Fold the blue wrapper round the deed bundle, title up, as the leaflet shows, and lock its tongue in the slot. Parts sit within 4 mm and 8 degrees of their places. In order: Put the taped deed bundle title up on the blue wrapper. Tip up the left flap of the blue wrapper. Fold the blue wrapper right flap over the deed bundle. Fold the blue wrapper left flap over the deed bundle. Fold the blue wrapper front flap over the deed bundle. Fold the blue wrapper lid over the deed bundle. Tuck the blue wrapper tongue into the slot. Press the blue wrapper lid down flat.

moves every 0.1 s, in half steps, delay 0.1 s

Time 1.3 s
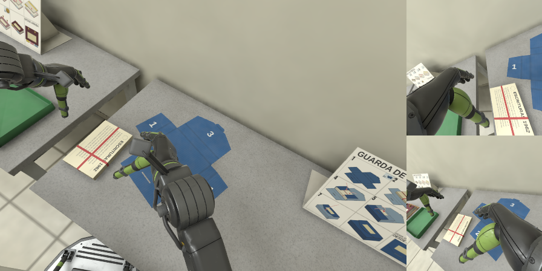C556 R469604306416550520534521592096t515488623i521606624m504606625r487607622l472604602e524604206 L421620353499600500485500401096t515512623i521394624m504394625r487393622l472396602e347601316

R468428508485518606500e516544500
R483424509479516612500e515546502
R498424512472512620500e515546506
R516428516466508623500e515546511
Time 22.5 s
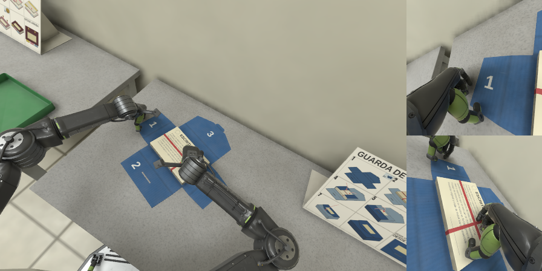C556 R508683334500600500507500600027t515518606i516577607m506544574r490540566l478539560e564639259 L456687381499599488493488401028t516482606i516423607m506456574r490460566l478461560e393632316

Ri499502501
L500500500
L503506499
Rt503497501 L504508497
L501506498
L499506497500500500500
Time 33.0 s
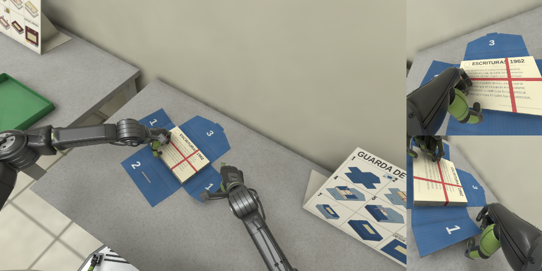C556 R541678316500600509503491600027t517518606i516576607m506544574r490540566l478539560e572633219 L484682348524594477462487408027t516482606i516424607m506456574r490460566l479461560e388635317

R505512482507500499500 Li498493505
R511524481509500500500t501499500
R511532485509500500500t497499500 L497524496i498492505
R507534492509500500500t496499501
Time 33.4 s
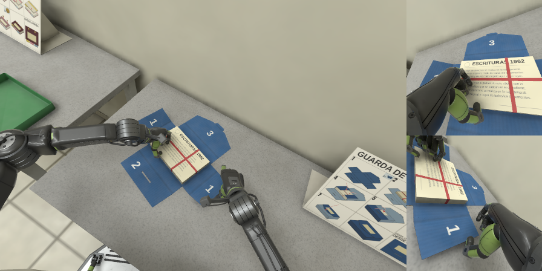C556 R542681313500599514503486599026t520518606i516576607m506544574r490540566l478539560e571632211 L484682348524594477462488408027t516482606i516424607m506456574r490460566l479461560e388635317

R502530501509500500500
R491516516507502499500
R484498525505502498500 L497524496i498491505
R482474524505500498500
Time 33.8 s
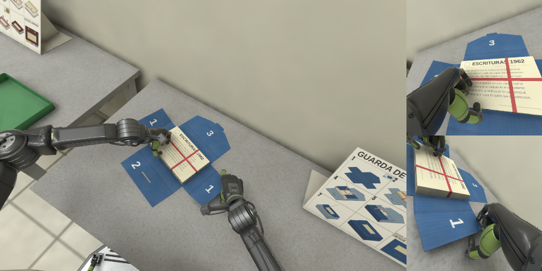C556 R542686314501598520503480598027t516518607i516576607m506544574r490540566l478539560e571632213 L484682348524594477462487408027t516482606i516424607m506456574r490460566l479461560e388635317

R482452520509500500500
R479440521512500500500t499500500
R475434525512500500500
R470436534509500500500 Li498490504
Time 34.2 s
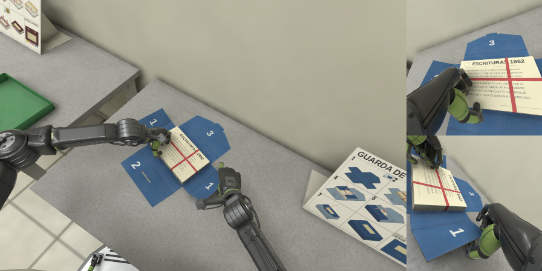C556 R538676318501596527503473596027t516518607i516576607m506544574r490540566l478539560e571633215 L484682348524594477462487408027t516482606i516424607m506456574r490460566l479461560e388635317

R468444537507500499500t500499499
R479468525
R492488510
Rt501500499 Li498490505
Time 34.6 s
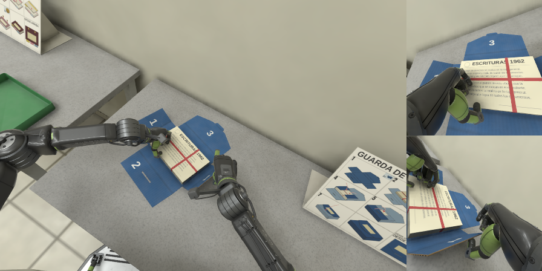C556 R533667324501595531503469595028t515517606i516576607m506544574r490540566l478539560e572634222 L484682348524594477462487408027t516482606i516424607m506456574r490460566l479461560e388635317

R499500502
Rt501500500 Li498490505
hold
R498502503 Li498489505
R496504507
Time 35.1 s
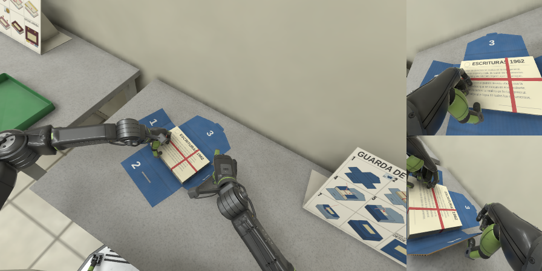C556 R533666324501595531503468595028t516517606i516576607m506544574r490540566l478539560e572634222 L484682348524594477462487408027t516482606i516424607m506456574r490460566l479461560e388635317

hold
hold
hold
R484484521
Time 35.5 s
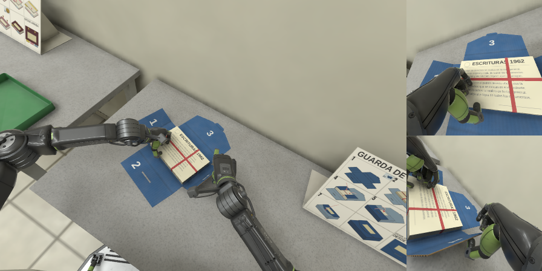C556 R532667325501595531503469595028t516517606i516576607m506544574r490540566l478539560e572634222 L484682348524594477462487408027t516482606i516424607m506456574r490460566l479461560e388635317

R469472540e500502562
R459478553e497500576 Le507516499
R459494557500498500500e491502578
R462510556500490500500e491506566 Li498488504
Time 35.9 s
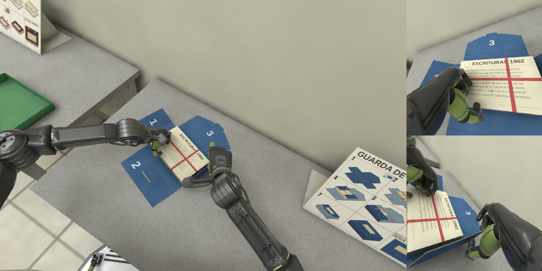C556 R527663331501595531503469595028t516517606i516576607m506544574r490540566l478539560e571634233 L484682348524594477462487408027t516482606i516424607m506456574r490460566l479461560e388635317

R465520554500482500500
R473524544500476500500
R481524538498472499500 Li498488505
R486526533496468500500
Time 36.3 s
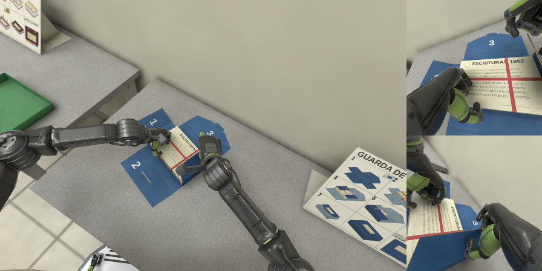C556 R520667342497595531492469595028t516517606i516576607m506544574r490540566l478539560e569636245 L484682348524594477462487408027t516482606i516424607m506456574r490460566l479461560e388636317

R487528532494464499500
R488538530491456495500
R487546527490448494500
R488538518493452496500
